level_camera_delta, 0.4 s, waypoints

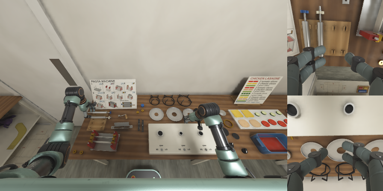R 329 651 327, 0 97 24, -100 1 -3, 24, tips 0 -21 146, 12 20 147, -12 20 147. L -401 653 389, 0 100 0, 0 0 -100, 33, tips 0 26 145, 12 -24 147, -12 -24 147. Base. Head 0 49. Camera 844, 0 75 66, 100 0 0

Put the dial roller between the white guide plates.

R499501505499500500499t500500500i500500500m500500500 L498503505500501500501t500500500i500500500m500500500 B571500500 E500500
